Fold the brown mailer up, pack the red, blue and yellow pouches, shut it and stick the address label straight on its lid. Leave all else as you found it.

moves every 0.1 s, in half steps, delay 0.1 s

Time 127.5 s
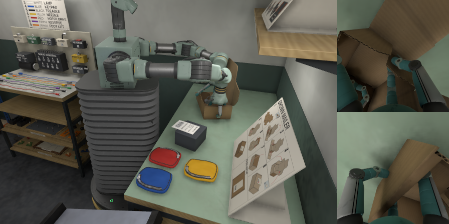C529 R568654517500600502497498600006t500484632i506505627m493505627e529570462 L570647563492600498527504596069t500505645i601447626m496492646e528582617

B482447505
B484453505
B488465504
B493479502
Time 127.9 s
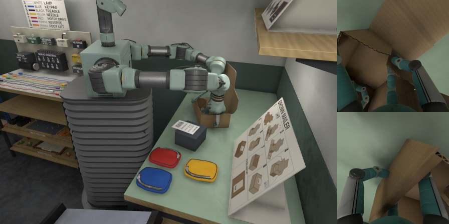C529 R560654495500600504496496600006t500484633i506505627m493505627e523570442 L562647542493600499526502596069t500505645i600447626m496492646e519583596

hold
R500502508
Ri486491487
hold
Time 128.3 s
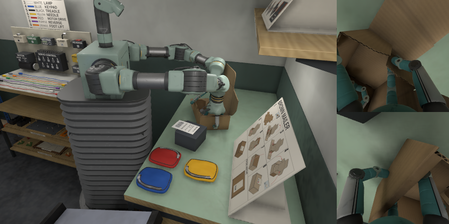C529 R559654493500600503496497600006t500484632i506505627m493505627e521570437 L561647540492600499526503597069t500505645i600446626m496492646e517583592

hold
hold
hold
R499498501t500515488i489492489m512492489 L497498500500500500500
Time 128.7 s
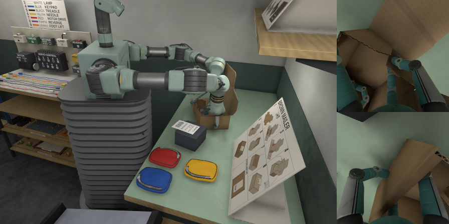C529 R559654493500600503496497600006t500484632i506505627m493505627e521570437 L561647539493600499526503597069t500505645i600446626m496492646e517583592

R499498504500498500500t500506496i495497496m505497496
R499498507t500499500i500501500m500500501
R497498508t500498500i501501500m498501500 L499498499t500499499i497496501
R497498508t500497499i503502500m497502500 Li495494501
